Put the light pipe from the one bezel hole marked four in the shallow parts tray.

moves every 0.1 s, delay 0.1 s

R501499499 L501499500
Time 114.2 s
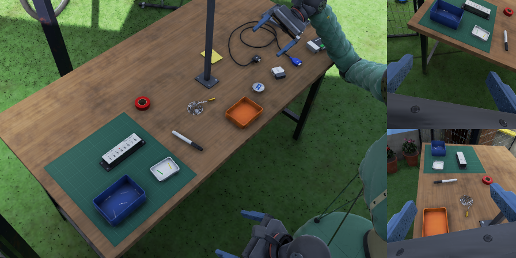C552 R562714506425539447435469569110e678791555 L524728343435559548556496582110e606733207

L496500506
L487502516500499500500
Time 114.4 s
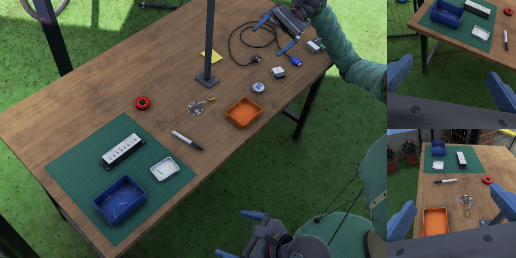C552 R562714506425539447435469569110e678791555 L524728343435559547556496582110e606733207

L478505527500497501500
R501499500 L471507536500496501500
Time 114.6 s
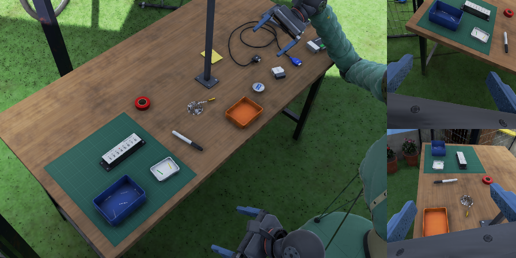C552 R562714506425539447435469569110e678791555 L520728348435559547556496583110e601735210

L469508540500497501500
R502498500 L467508541500497501500
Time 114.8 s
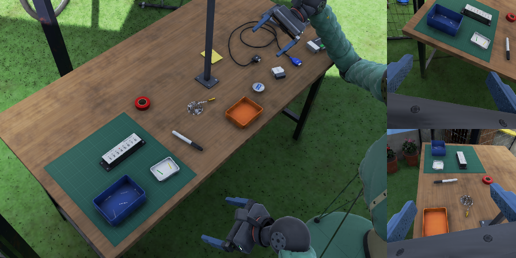C552 R562714506425539447435469569110e678791555 L513730356433559545553496584110e591741217

L468507540500496502500
L468508540500496502500
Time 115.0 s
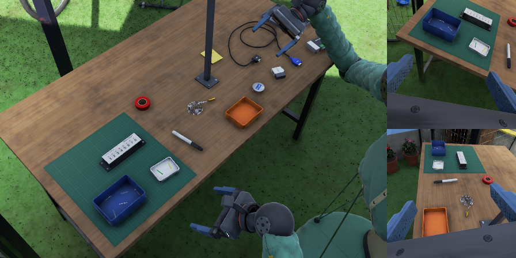C552 R562714506425539447435469569110e678791555 L506732364432559544552497586110e580746226

L467508540500496502500
L467508539500496502500
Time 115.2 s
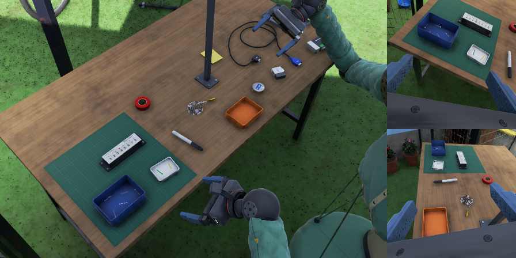C552 R562714507425539447435469569110e678791555 L499735373430558541549497587110e571750236

L467509538501496502500
L467510538501497502460e473516545
